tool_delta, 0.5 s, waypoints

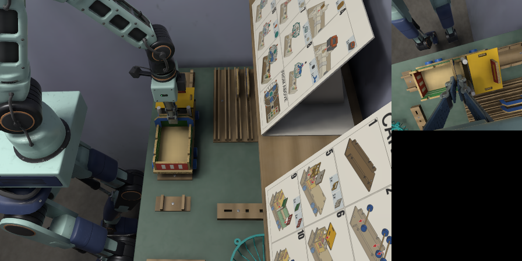R -130 902 683, 1 100 1, 3 -1 100, 5. Base. Camera 1024, -6 82 57, 100 7 0

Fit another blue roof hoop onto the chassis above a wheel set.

R500500500500500500515 B500500500
